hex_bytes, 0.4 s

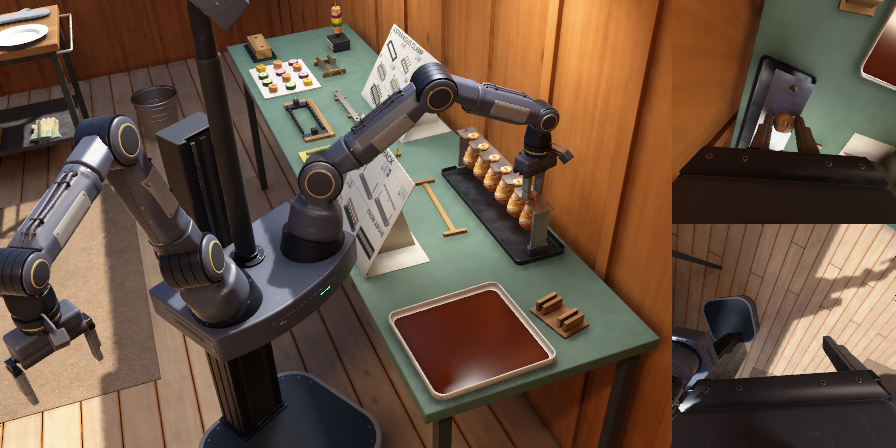R -518 850 782, 0 100 0, -68 0 -73, 110. L 434 1071 1534, -3 100 -3, -83 -4 -55, 31. Base. Camera 1247, -5 59 80, 100 8 0

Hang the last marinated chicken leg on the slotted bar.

8008008008008008000007FD7E583580E80180397D800800800
